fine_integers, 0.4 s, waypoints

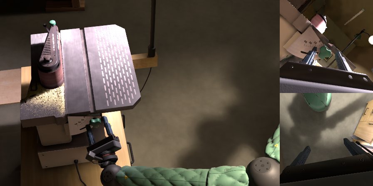R 542 42 1136, 0 0 -100, 0 100 0, 110. L 448 1035 913, 93 -27 25, -37 -77 51, 62. Camera -401 1459 2152, 53 -39 -75, -58 -81 1
54176,4190,113642,-6,-31396,35,11000,44839,103498,91280,15867,2187,18929,6208

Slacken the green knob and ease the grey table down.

54166,4153,113635,-7,-31406,17,11000,45374,103341,91430,15870,2149,18947,2208
